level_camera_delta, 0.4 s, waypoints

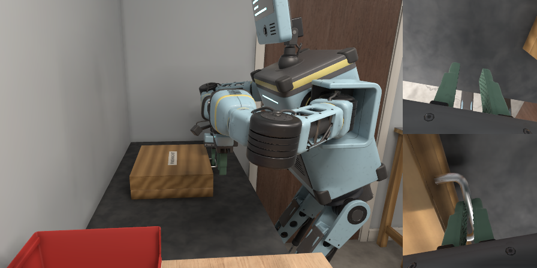R 61 460 1146, -7 100 0, 99 7 8, 10. L 66 355 828, 0 100 1, -6 -1 100, 28. Base. Camera 1332, 0 28 96, 100 0 0

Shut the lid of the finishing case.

R500500500499501500515 L500500500 B500500500
